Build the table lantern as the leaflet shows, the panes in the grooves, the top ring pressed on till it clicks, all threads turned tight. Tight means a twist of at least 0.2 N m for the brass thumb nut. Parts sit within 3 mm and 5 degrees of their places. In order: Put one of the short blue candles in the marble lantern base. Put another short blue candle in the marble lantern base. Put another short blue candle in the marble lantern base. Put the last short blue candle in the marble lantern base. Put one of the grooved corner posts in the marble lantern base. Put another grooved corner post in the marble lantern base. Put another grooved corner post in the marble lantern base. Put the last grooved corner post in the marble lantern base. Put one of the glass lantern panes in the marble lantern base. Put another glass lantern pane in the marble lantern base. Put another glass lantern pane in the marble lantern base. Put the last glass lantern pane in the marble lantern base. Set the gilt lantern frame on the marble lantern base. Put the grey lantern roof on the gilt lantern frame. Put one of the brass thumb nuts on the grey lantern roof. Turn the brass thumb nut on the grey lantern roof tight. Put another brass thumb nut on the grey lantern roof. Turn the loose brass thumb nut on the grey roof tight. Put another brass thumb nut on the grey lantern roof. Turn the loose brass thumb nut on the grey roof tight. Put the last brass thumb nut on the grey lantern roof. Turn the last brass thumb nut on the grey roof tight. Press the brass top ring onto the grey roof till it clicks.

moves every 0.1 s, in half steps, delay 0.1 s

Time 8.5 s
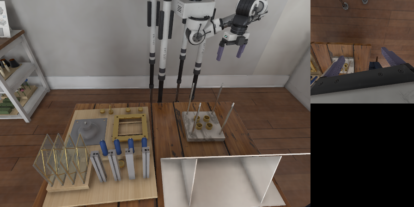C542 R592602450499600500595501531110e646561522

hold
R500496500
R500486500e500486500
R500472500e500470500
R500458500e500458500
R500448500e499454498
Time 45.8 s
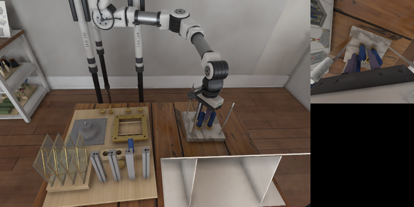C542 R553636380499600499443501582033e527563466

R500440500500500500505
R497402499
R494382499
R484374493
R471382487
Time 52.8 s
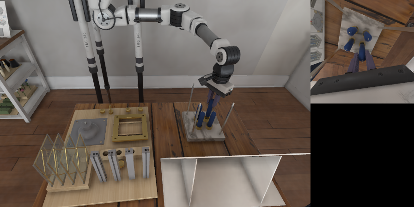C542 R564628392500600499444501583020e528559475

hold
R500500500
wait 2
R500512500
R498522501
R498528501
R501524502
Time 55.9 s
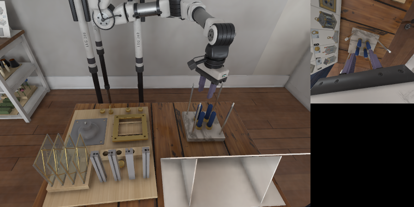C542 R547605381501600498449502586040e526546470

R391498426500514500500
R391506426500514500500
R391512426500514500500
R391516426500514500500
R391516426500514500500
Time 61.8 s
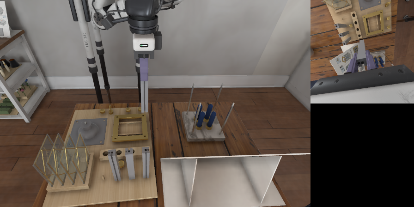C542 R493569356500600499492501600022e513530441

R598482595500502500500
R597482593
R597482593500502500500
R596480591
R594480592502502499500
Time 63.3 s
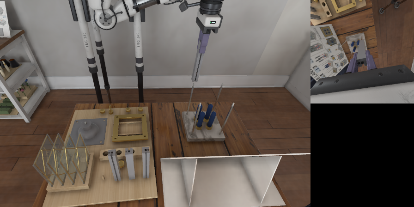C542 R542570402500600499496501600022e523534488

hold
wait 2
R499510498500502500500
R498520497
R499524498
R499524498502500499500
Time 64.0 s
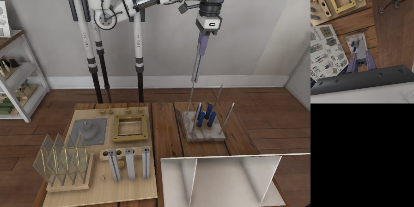C542 R541572401500600499497501600022e523535488

R500534500
R500550500
R501572502
R501590502
R500600500
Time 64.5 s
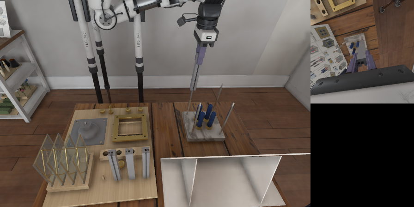C542 R542584401501600500497500600022e525540489

R500600500
R500598500
R501596502
R501586502
R500574500
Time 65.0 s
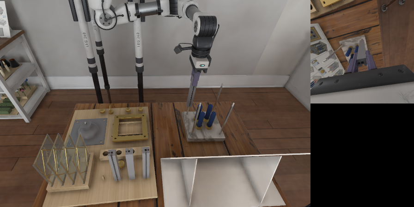C542 R542609401500600500497500600022e527552491

R500552500
R500532500
R500514500
hold
hold
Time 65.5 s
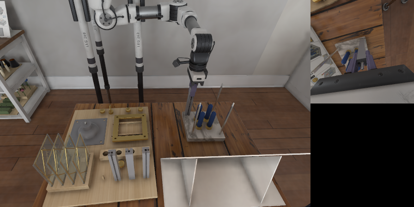C542 R542622401500600500497500600022e527558491

R500502500500500500516
hold
hold
hold
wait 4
R500474500
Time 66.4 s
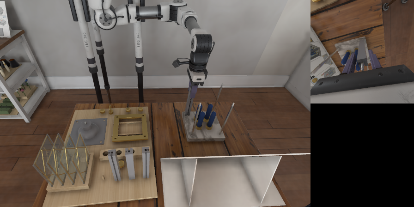C542 R542622401500600500497500600038e527558491

R500446500
R500418500
R499410498500500500503
R489424486
R472450470
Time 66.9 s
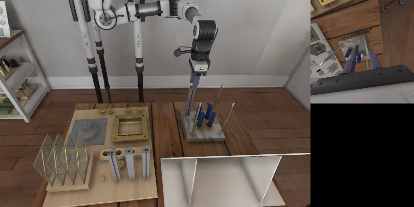C542 R542608401501600499497501600038e527551491

R450480446500498500500
R432500424
R420512411500498500500
R415514407
R414514405500498500500
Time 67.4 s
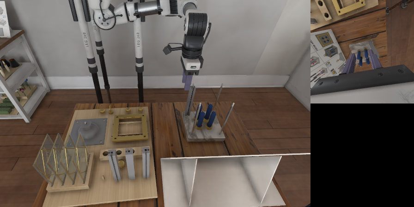C542 R528602387501600499496501600041e527547478

R414514405498496501500
R413512403
R413514403500498500500
R413514403500498500500
R414514405
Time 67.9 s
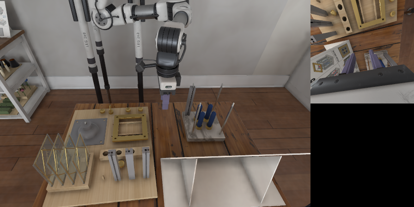C542 R506606363500600500494500600041e523548452

R414512405498498501500
R412514406
R412514406500496500500
R415514407
R421514413
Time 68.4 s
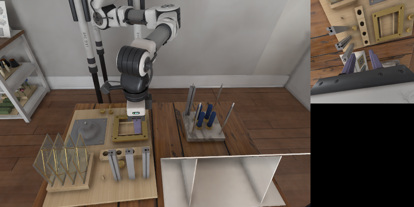C542 R483609339500600500492500600041e510551426

R429514422498498501500
R447510444
R466508464
R487504482
R496502493
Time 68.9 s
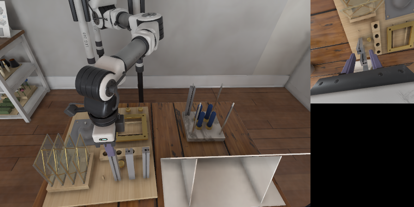C542 R467612322499600500490500599041e494553409

hold
hold
hold
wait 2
R502516499
R502534499499498498500
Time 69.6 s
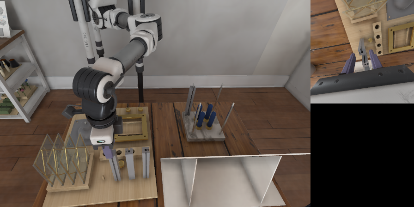C542 R467612321499600499490501599041e494554408

R502550499
R502552499
R500548500
R500538500
R500522500
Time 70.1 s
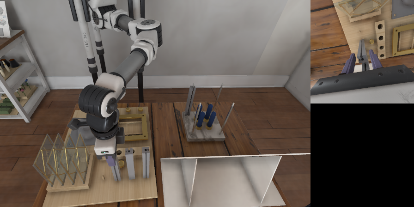C542 R467624321500600499489501599041e494559408

R500508500
R500500500
R500500500500500500460
R500500500
hold
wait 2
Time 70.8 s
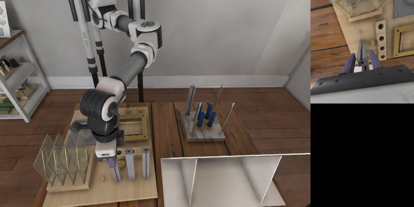C542 R467626321500600499489501599041e494560408

hold
hold
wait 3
R500480500
R500460500
R500442500
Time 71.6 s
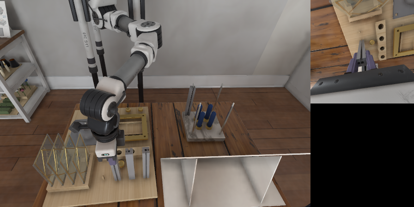C542 R467625321500600499489501599022e494560408

R500434500
R500408500
R500386500
R500370500
R500368500
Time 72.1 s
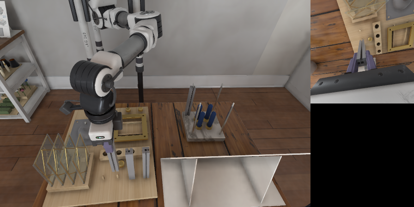C542 R467605321500600499489501599022e493550408

R500368500
R501372502
R506388506
R515410512
R538442528
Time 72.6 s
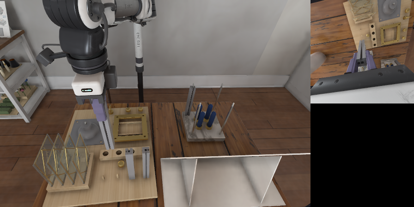C542 R467573322500600499489501599022e487535408

R564466547500502500500
R587484566
R598486576
R604490582500502500500
R604490582
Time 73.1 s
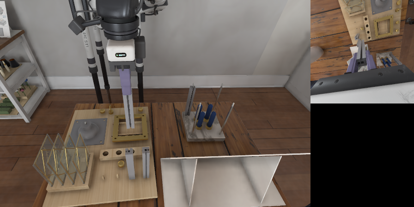C542 R484564334500600499490501600022e499530421

R605492583503502501500
R604490582503502501500
R604490582
R604490582500502500500
R605492583500502500500
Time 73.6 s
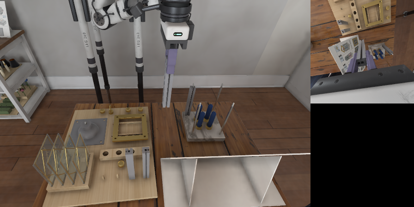C542 R511562354500600499492501600022e513530441

R604492582
R604490582500502500500
R603490580
R604490582500502500500
R604492582502502499500
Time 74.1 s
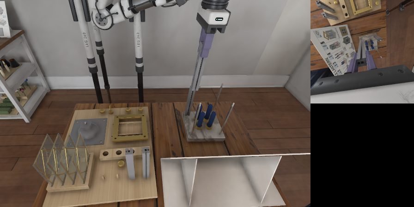C542 R538560375500600499494501600022e520531459

R604492582
R603492580500502500500
R596494577
R584498568500502500500
R563518548
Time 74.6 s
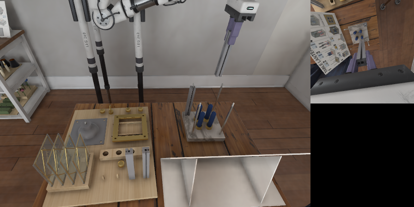C542 R564558395500600499496501600022e522531469

R538538528
R517558513
R505562504
R500546500
hold
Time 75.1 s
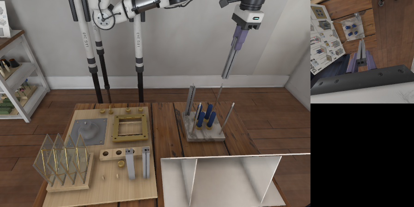C542 R574568402501600499496501600022e524537473

hold
R498498501
hold
hold
hold
